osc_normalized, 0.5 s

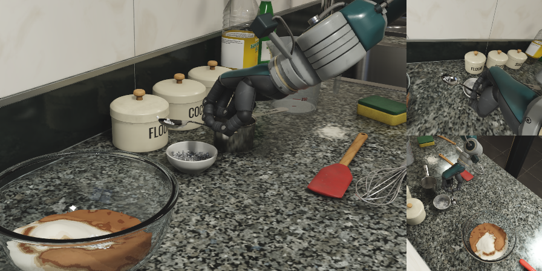R 560 -475 82, 53 6 -85, 24 -97 9, 0, tips 18 37 106, 19 53 108, 6 45 64, -10 43 57, -22 41 51. Camera 747 263 391, -21 -90 -38, -98 22 2

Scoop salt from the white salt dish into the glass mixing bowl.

[0.341, 0.336, 0.143, -0.069, 0.128, 0.516, 0.99, 0.000, 0.000, 0.000, 0.000, 0.000, 0.000, 0.000, 0.000, 0.000, 0.000, 0.000, 0.000, 0.000, 0.000, 0.000]
